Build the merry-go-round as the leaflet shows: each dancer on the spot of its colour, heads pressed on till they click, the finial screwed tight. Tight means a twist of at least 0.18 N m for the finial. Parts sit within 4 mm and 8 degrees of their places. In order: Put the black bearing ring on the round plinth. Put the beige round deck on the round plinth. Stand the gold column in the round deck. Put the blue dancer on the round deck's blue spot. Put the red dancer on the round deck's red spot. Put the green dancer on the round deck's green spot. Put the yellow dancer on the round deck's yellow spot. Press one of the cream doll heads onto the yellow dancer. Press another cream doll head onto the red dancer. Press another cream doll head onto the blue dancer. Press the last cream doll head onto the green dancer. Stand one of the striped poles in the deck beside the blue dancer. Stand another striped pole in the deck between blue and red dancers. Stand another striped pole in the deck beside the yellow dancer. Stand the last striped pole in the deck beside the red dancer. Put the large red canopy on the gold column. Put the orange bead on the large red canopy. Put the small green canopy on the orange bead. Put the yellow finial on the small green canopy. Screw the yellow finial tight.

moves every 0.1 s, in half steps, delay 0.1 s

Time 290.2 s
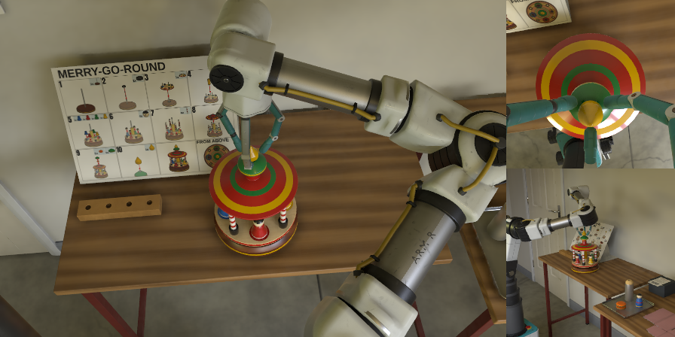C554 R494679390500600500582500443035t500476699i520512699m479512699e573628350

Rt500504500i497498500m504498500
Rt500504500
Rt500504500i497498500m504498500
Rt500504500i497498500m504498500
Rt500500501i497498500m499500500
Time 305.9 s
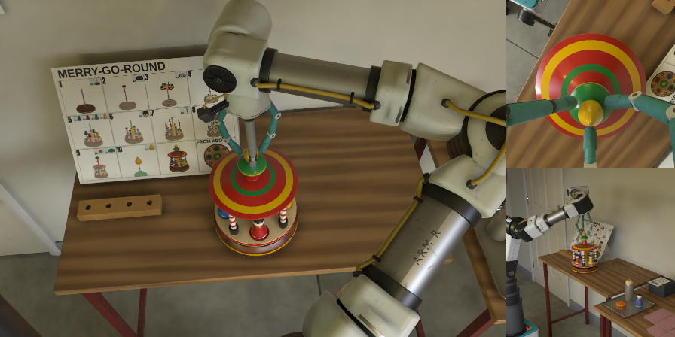C554 R494679390500600500478500598036t500476699i521513699m478512700e572612342

R496498498500354500500
R498498497500354500500
R498498497500356500500e504524510
R499498498500356500500
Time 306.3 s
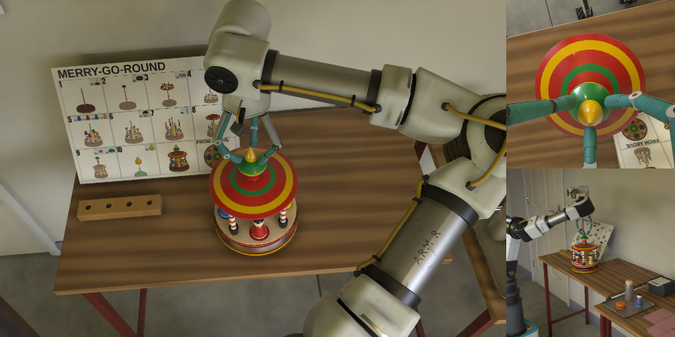C554 R494679390500600500415500553036t500476699i521513699m478512700e572616344

R499496498502354499500
R499498498502354499500e502526511
R499498498502354499500
R498498497499354498500e502522508
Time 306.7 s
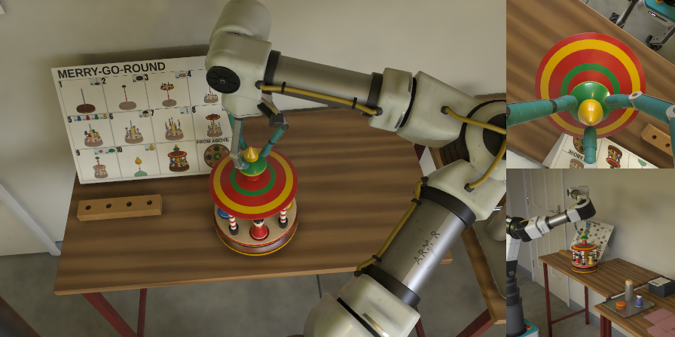C554 R494679390500600500402500478036t500476699i521513699m478512700e573620346

R498498497499354498500
R498498497500354500500e501518506
R498498497500354500500
R498496497500356500500
